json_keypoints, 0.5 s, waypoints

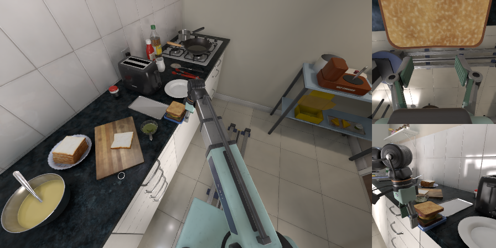R 550 417 32, 0 14 -99, 100 -1 0, 70. Base. Camera 24 201 669, 57 25 -78, 41 -91 0
{"arm": {"points": [550.3, 399.7, 151.0, 505.4, 417.0, 32.2, 595.3, 416.1, 32.2]}, "base": [0.0, 0.0, 0.000]}

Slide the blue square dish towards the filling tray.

{"arm": {"points": [550.2, 420.7, 135.5, 505.4, 437.9, 16.7, 595.4, 437.0, 16.7]}, "base": [-0.1, 0.0, 0.000]}
